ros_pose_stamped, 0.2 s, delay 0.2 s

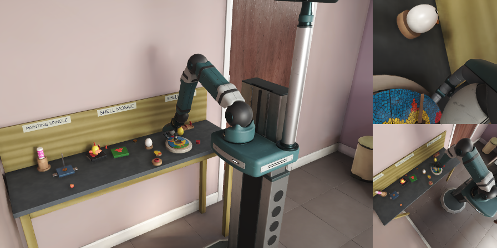R 60 -587 33, -35 -19 -92, 48 -88 -1, 24, tips 15 20 124, 15 73 125, 7 44 64. Base. Camera 900 924 924, -48 -77 -42, -85 53 0
pose: {position: {x: 0.0601, y: -0.5870, z: 0.0326}, orientation: {x: 0.948, y: 0.244, z: -0.198, w: 0.048}}
gripper: {position: 0.0235}
thumb: {thumb_x: 0.0151, thumb_y: 0.0201, thumb_z: 0.1243}
index: {index_x: 0.0149, index_y: 0.0729, index_z: 0.1254}
middle: {middle_x: 0.0065, middle_y: 0.0443, middle_z: 0.0644}
base: {forward: 0.0000, left: 0.0000, turn_left: 0.000}

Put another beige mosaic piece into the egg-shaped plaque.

pose: {position: {x: 0.0580, y: -0.5877, z: 0.0324}, orientation: {x: 0.948, y: 0.243, z: -0.198, w: 0.052}}
gripper: {position: 0.0086}
thumb: {thumb_x: 0.0152, thumb_y: 0.0260, thumb_z: 0.1233}
index: {index_x: 0.0162, index_y: 0.0669, index_z: 0.1246}
middle: {middle_x: 0.0066, middle_y: 0.0443, middle_z: 0.0644}
base: {forward: 0.0001, left: 0.0000, turn_left: 0.000}
